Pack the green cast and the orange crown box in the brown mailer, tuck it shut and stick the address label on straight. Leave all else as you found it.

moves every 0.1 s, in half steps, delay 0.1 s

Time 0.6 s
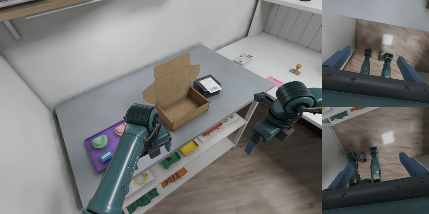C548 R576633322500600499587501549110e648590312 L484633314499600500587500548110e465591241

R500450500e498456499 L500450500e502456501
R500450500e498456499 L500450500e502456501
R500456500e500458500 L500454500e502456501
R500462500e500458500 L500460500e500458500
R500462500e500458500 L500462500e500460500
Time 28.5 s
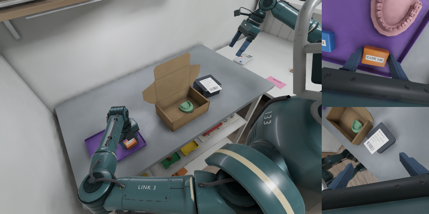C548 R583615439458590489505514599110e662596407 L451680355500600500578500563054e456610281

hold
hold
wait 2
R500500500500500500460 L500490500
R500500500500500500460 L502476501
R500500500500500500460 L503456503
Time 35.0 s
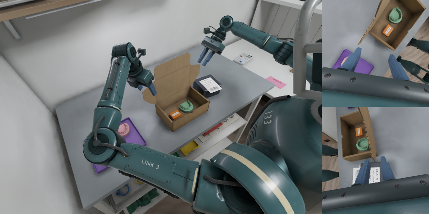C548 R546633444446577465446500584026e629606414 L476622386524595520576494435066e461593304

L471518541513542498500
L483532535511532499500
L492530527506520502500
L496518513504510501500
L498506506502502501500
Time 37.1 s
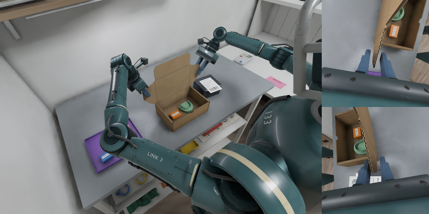C548 R539643438446577465446500584023e627612413 L475639396532593520554500416024e464602311

hold
L500500500
hold
hold
hold
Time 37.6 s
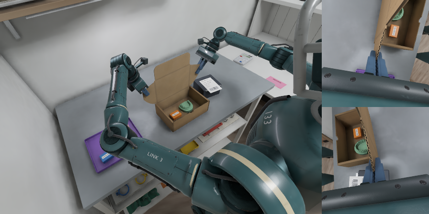C548 R539643438446577465446500584002e627612413 L475639396532593520554500416002e464602311

hold
R502500499500508500500 L501500498500492500500
R504500495500516500500 L504500495500484500500
R505500491500528500500 L507502492500472500500
R506500487501536498500e555498498 L510502488500464500500e485498466
R507498483501542498500 L512502487500458500500
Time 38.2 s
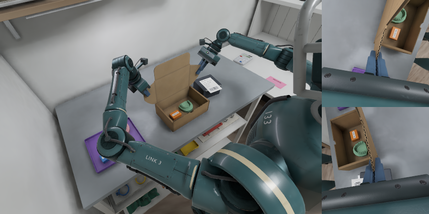C548 R540643437440576476462499593002e635613412 L476639395527593526568500427002e462603306

R508500481499546498500 L514502488500454500500
R505500483499546498500 L516502488498452499500
R503500482499546498500 L518502489498452499500
R501500482499548498500 L517502491498454499500
R499500481499548498500 L517502493498454499500
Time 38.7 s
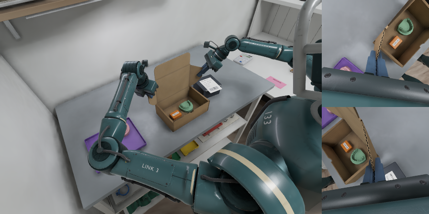C548 R541643432435576503503499600002e647612410 L480639392514592535592500462002e459603299

R497500480499548498500 L519502493498452499500
R495500482499546498500 L518502495498452499500
R495502482499546498500 L520502497498454499500
R493502481499546498500 L519504499498454501500
R491502481498548499500 L521504500499454502500e506488521
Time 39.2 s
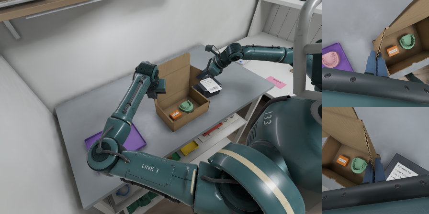C548 R540643427442576530545499589002e645612411 L485639391498592538600500504002e459602300

R491502481500546500500e452504507 L521504500502454501500
R489502480500546500500 L520506502502454501500
R489504480502546501500 L520506502504454501500
R489508480505544506500 L522510502507456504500
R490510478508540509500 L521512498513458506500
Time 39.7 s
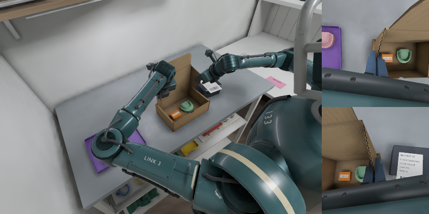C548 R538644422458572555578499562002e631615412 L491639391481590538590500544002e462600306

R494516477515530513500 L523518492520466510500
R499520475522522517500 L520524487527476514500
R505526476528508519500 L518532480530490519500
R508530479534498519500e517530493 L513536477530500524500
R511532483535488515500 L511538476530510526500
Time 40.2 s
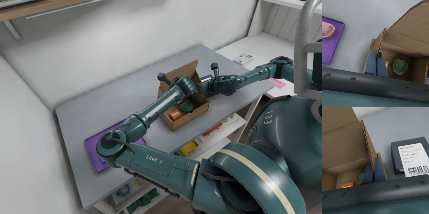C548 R538648417457548577588503548002e627624409 L495644387461573556580498559002e462606305

R513530485531486509500 L509536478522514523500
R512524489524486505500 L506530481515512519500
R506518493515490500500 L504522487507510512500
R503512497505494497500 L502516492500506506500
hold
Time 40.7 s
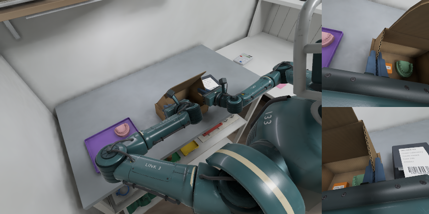C548 R541653415447527580583499555002e634628407 L496649384456556571585501552002e460611299

hold
hold
L500500500500500500500
hold
hold
hold
L500500500500500500500
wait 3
L500500500500500500528
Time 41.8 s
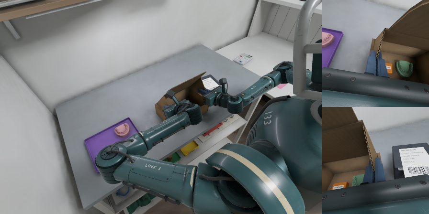C548 R541652415447528580583499556002e634628407 L496649384456556571585501552002e460612299

hold
hold
hold
hold
hold
